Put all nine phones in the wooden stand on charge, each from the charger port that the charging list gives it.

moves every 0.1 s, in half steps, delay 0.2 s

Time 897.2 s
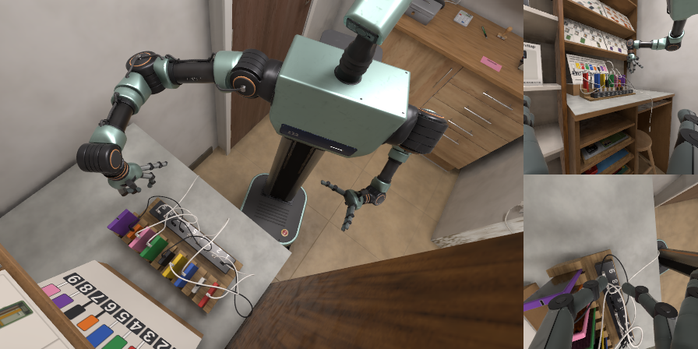C564 R425697325507599510574488567059t500487646i512604628m488523647e432645398 L597726327406480472470505595126t500596632i512397628m488397628e666673388

R558544579524528522500
R560550572517528520500
R561554567513530518500
R561556564507532515500
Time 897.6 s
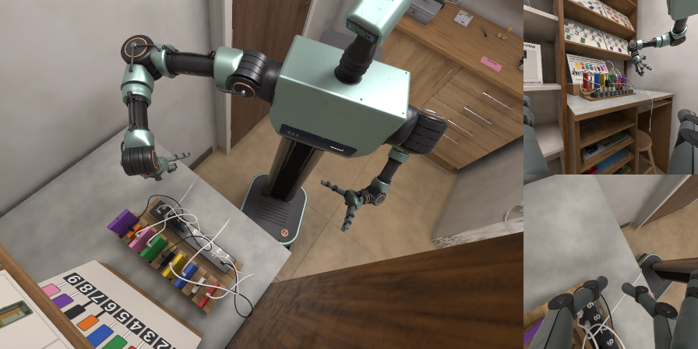C564 R438705346493593536589489545059t500487646i512604628m488523647e431637402 L597726327406480472470505595126t500596632i512397628m488397628e666673388

R565556563502532514500
R567554559497534513500
R569556555495538509500
R569556552492540509500
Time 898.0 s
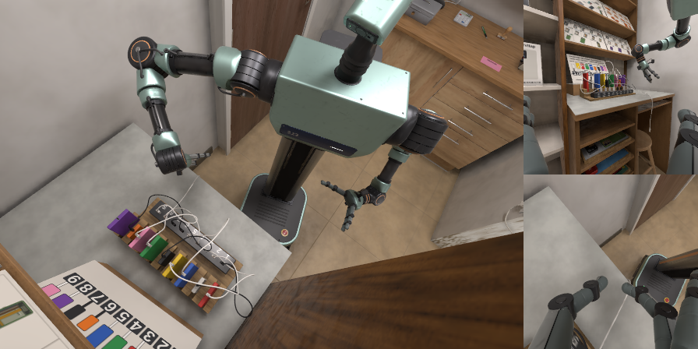C564 R450716358491590543597498526059t500487646i512604628m488523647e434642407 L597726327406480472470505595126t500596632i512397628m488397628e667673388

R572558549488544507500
R573558544482548507500
R569562536480552507500
R560566525478554508500
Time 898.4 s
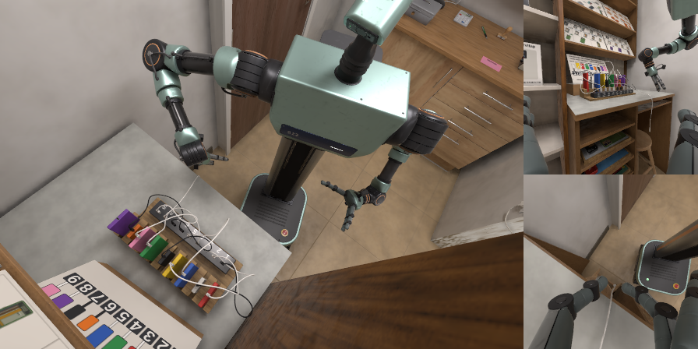C564 R465729370495591540600507497059t500487646i512604628m488523647e440649417 L597726327406480472470505595126t500596632i512397628m488397628e667673388

R544568515475550510500
R526570507475542513500
R511570501476534515500
R502570499478526518500
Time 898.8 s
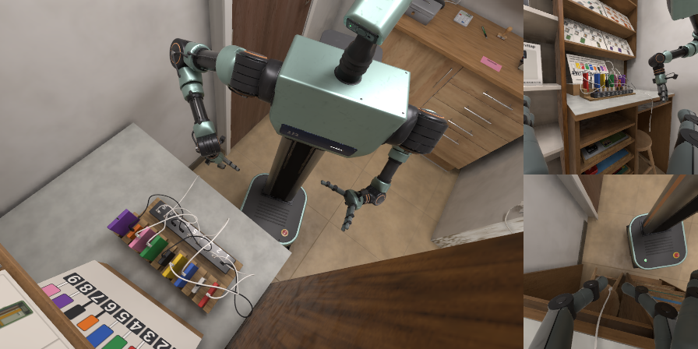C564 R480745377503597523588509453059t500487646i512604628m488523647e458658434 L597726327406480472470505595126t500596632i512397628m488397628e667673388

R496570501483520520500
R496570501487514521500
R498572501489510525500
R503572503493508526500
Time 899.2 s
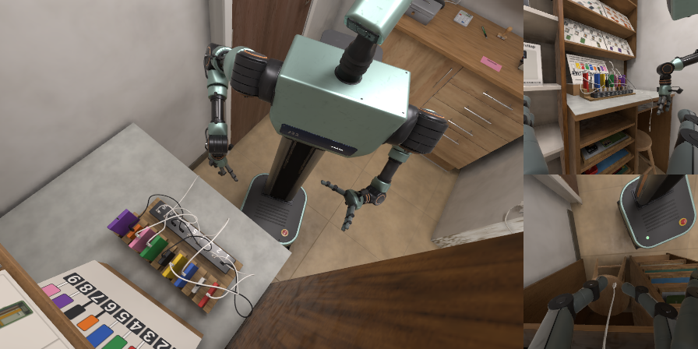C564 R481759378495599509576510436059t500487646i512604628m488523647e484668444 L597726327406480472470505595126t500596632i512397628m488397628e667673388

R506570501496508529500
R507566496497508534500
R506560492495506535500
R498560478491506536500
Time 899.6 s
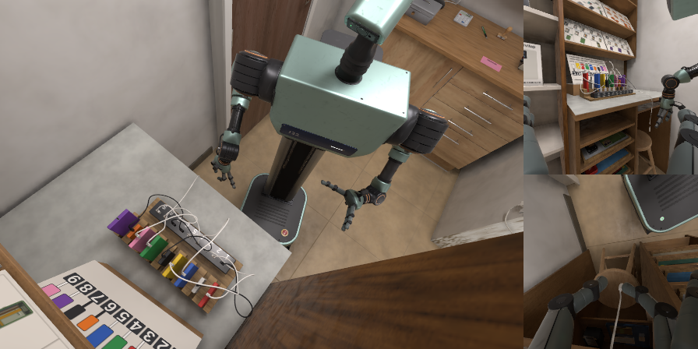C564 R480777378474597504567520428059t500487646i512604628m488523647e511678441 L597726327406480472470505595126t500596632i512397628m488397628e667673388

R489556462487504534500
R477554444488502523500
R466550434492500512500
R464538444
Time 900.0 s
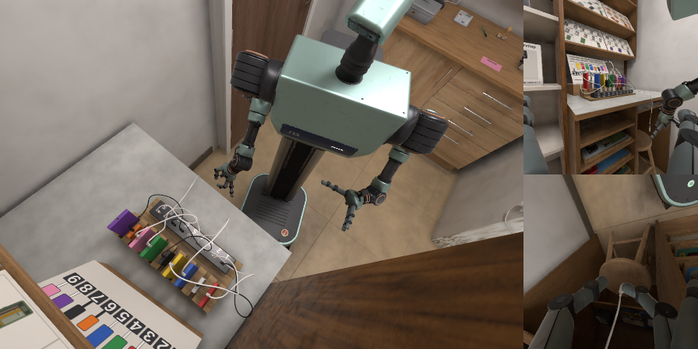C564 R480790374450587500556532424059t500487646i512604628m488523647e527686429 L597726327406480472470505595126t500596632i512397628m488397628e667673388

R471522462
R483510480500500500500
R495502494
hold
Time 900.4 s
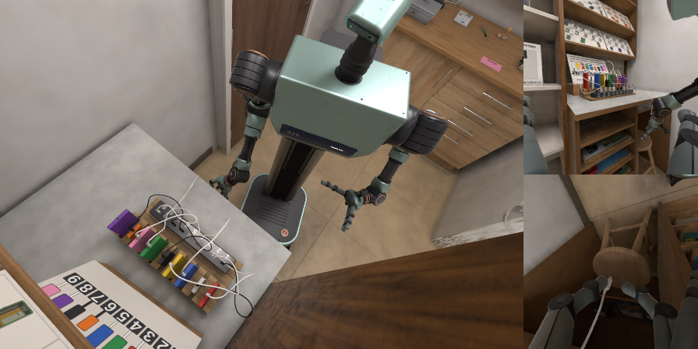C564 R474798363446584497554532423059t500487646i512604628m488523647e522694418 L597726327406480472470505595126t500596632i512397628m488397628e667673388

hold
hold
hold
R497502500
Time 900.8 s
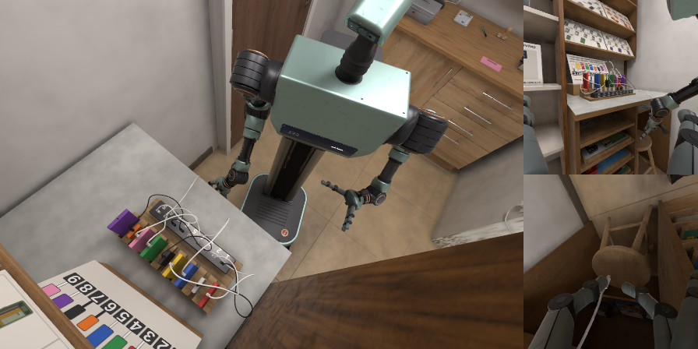C564 R472799361445584497554532423059t500487646i512604628m488523647e521694417 L597726327406480472470505595126t500596632i512397628m488397628e666673388

R496502498
hold
hold
hold
Rt500504500m500498500
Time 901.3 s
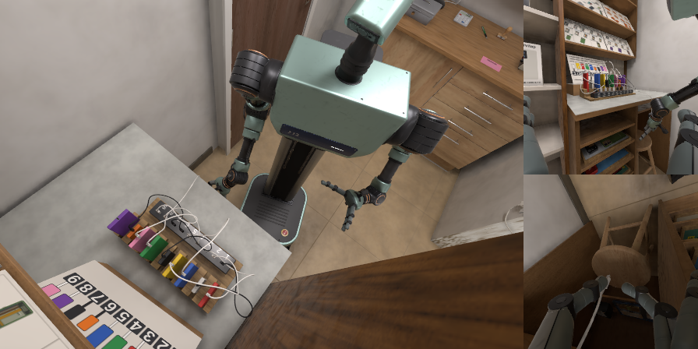C564 R472799361445584497554532423059t500487646i512604628m488523647e521695417 L597726327406480472470505595126t500596632i512397628m488397628e666673388

hold
hold
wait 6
R488508505500502503500
R477514506501506504500
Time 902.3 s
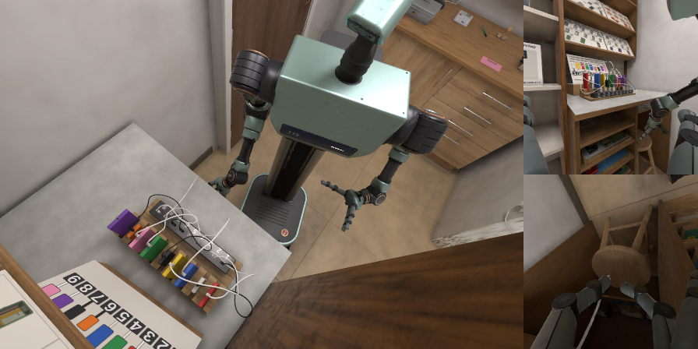C564 R472799361445584497554532423054t500491646i512604628m488521647e521695417 L597726327406480472470505595126t500596632i512397628m488397628e666673388

R474512503
R476510502501502502500
R479506499
R480504498
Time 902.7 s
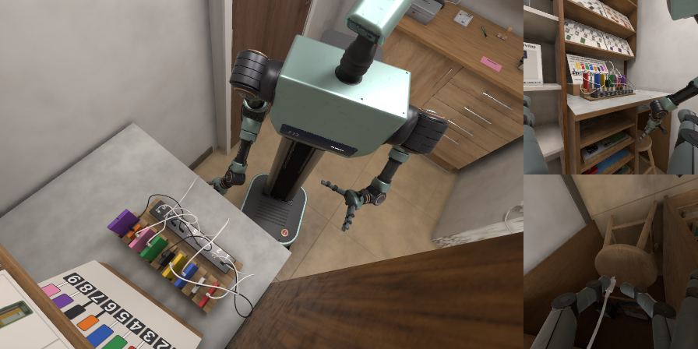C564 R467802362444583499551534421054t500491646i512604628m488521647e518696415 L597726327406480472470505595126t500596632i512397628m488397628e666673388

R489502499
hold
hold
R497500500
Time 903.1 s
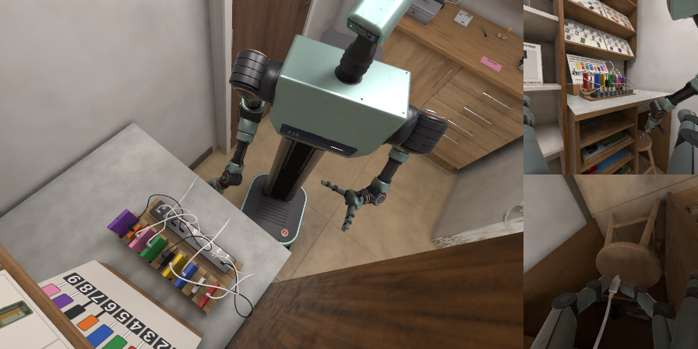C564 R464802362443582499551534421054t500491646i512604628m488521647e515697414 L597726327406480472470505595126t500596632i512397628m488397628e666673388

R494500499
hold
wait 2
Rm500488499
hold
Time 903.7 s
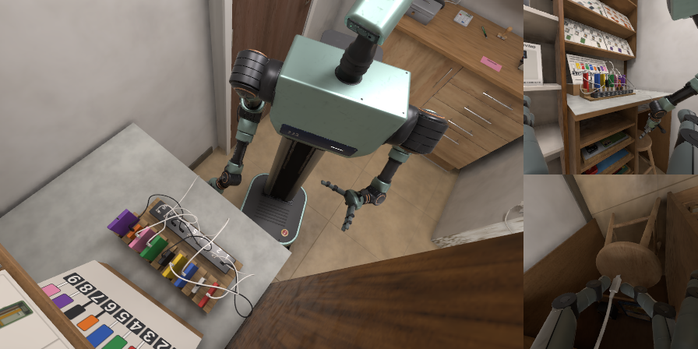C564 R464803362443582499551534421054t500491646i512604628m488521647e515697414 L597726327406480472470505595126t500596632i512397628m488397628e666673388

Rm500487498
Rm500491498
Rt500500499m500490497
Rt500501498m500487496
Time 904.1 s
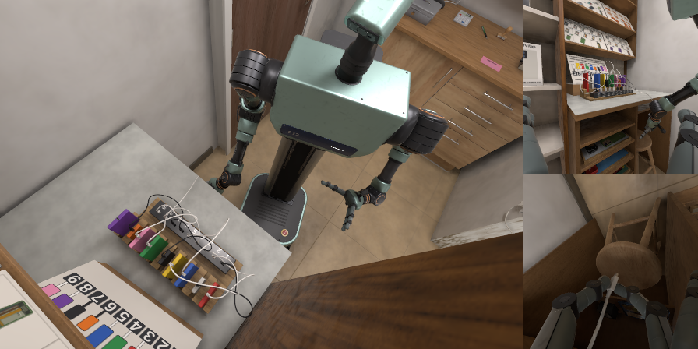C564 R464802362443582499551534421049t500491646i512604628m488510646e515697414 L597726327406480472470505595126t500596632i512397628m488397628e666673388

Rt500503497m500486495
Rt500507495m500486494
Rt500512493
Rt500516492m500489494
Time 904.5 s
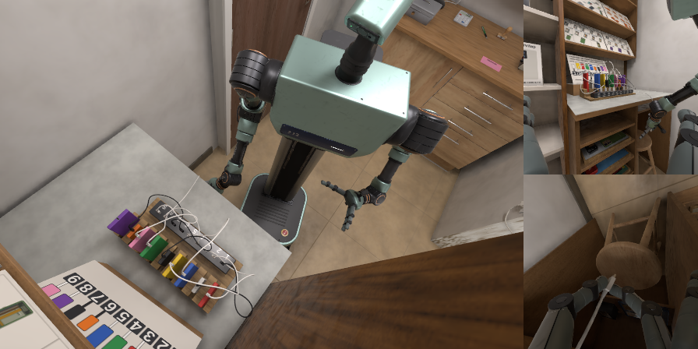C564 R464802362443582499551534421049t500487646i512604628m488504645e515697414 L597726327406480472470505595126t500596632i512397628m488397628e666673388

hold
hold
hold
Rt500500502m500497498
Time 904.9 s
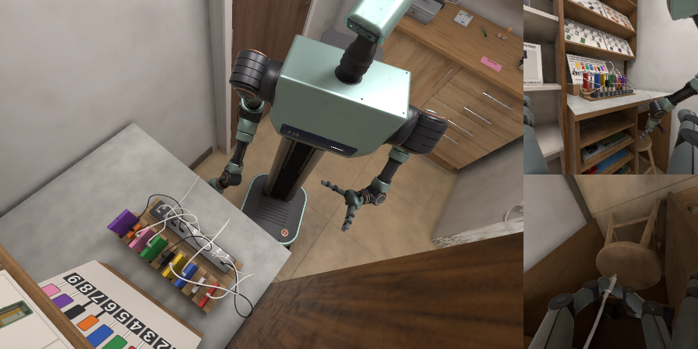C564 R464802362443582499551534421047t500490644i512604628m488505645e515697414 L597726327406480472470505595126t500596632i512397628m488397628e666673388

Rt500503501m500488493
Rt500506500
Rt500512496
Rt500515493
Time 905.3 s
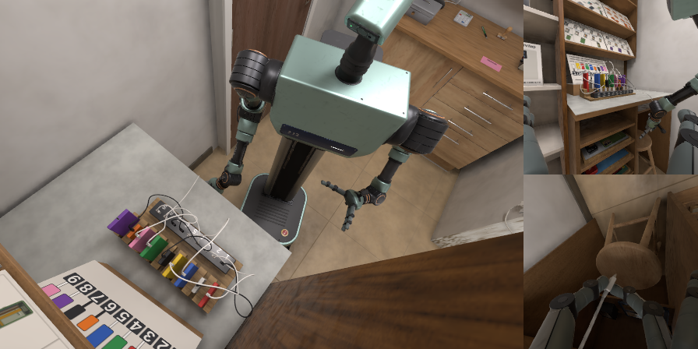C564 R464802362443582499551534421048t500489647i512604628m488505644e515697414 L597726327406480472470505595126t500596632i512397628m488397628e666673388

hold
Rt500512493m500488493
hold
hold
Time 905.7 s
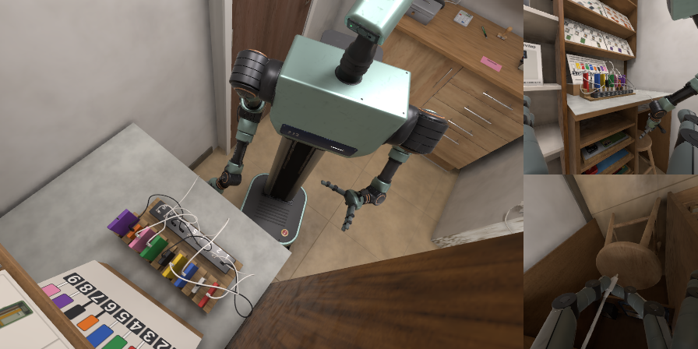C564 R464802362443582499551534421046t500492646i512604628m488507645e515697414 L597726327406480472470505595126t500596632i512397628m488397628e666673388

hold
R493494514503486503500
R486488524505470506500
R485482536506456508500
